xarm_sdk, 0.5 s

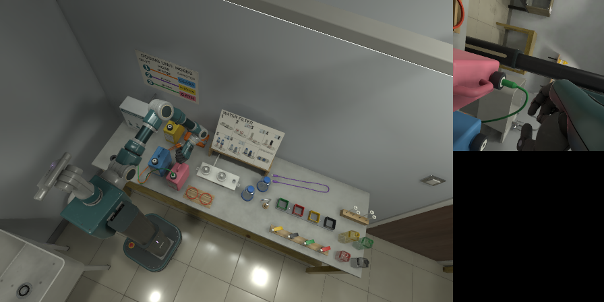R -14 -447 274, 70 52 -48, -59 81 1, 5, tips 18 32 106, 18 62 108, 6 44 74, -10 40 66, -22 39 60. Base. Camera -491 28 1631, 15 -44 -88, -87 -48 9
arm.set_servo_cartesian([-14.0, -447.3, 273.5, 179.3, 61.1, -144.3])
arm.set_gripper_position(49)
arm.move_thumb(17.6, 32.2, 106.3)
arm.move_index(18.0, 61.8, 107.6)
arm.move_middle(6.2, 43.6, 74.2)
arm.move_ring(-9.9, 40.1, 66.1)
arm.move_little(-21.6, 39.0, 59.6)
base.move(0.0, 0.0, 0.0)

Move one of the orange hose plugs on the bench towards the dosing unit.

arm.set_servo_cartesian([13.5, -490.2, 239.7, 179.3, 55.5, -132.6])
arm.set_gripper_position(50)
arm.move_thumb(17.6, 32.0, 106.4)
arm.move_index(17.8, 62.0, 107.6)
arm.move_middle(6.3, 43.7, 74.8)
arm.move_ring(-9.9, 40.1, 66.2)
arm.move_little(-21.4, 39.0, 59.7)
base.move(0.0, 0.1, 0.0)
